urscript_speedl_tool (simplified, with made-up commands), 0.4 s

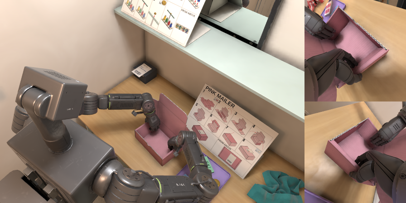R 118 1160 633, 19 97 -12, -66 22 72, 5, tips 14 29 103, 20 46 103, 4 47 102, -11 46 102, -23 48 91. L -20 1154 788, -23 90 36, -61 -42 67, 24, tips 13 -21 102, 17 -56 103, 3 -59 103, -10 -63 102, -24 -64 92. Base. Camera 2052, 0 77 64, 100 0 0

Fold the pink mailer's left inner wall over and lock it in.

right: speedl(in_tool([0.000, -0.001, 0.000, 0.00, 0.00, 0.00]), a=5)
right: rq_move(255)
right: set_thumb([0.000, 0.000, 0.000])
right: set_index([0.001, -0.003, -0.001])
right: set_middle([0.000, 0.000, 0.000])
right: set_ring([0.002, 0.004, 0.001])
right: set_little([0.000, 0.000, 0.000])
left: speedl(in_tool([-0.001, 0.009, 0.002, 0.39, 0.00, -0.03]), a=5)
left: rq_move(239)
left: set_thumb([0.001, -0.007, -0.002])
left: set_index([0.000, 0.015, -0.005])
left: set_middle([0.000, 0.016, -0.001])
left: set_ring([0.000, 0.018, 0.000])
left: set_little([0.000, 0.015, 0.000])
set_base([0.000, 0.000, 0.000])
